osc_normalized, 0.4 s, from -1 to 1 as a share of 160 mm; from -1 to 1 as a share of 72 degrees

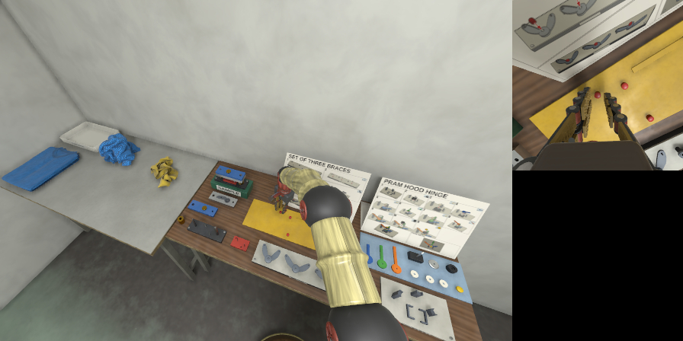R 579 486 49, 1 0 -100, -23 -97 0, 25. Base. Camera 42 247 975, 54 41 -74, 61 -79 0

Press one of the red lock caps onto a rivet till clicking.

[0.000, 0.003, -0.077, 0.004, 0.005, 0.000, 0.63, 0.000, 0.000, 0.000]
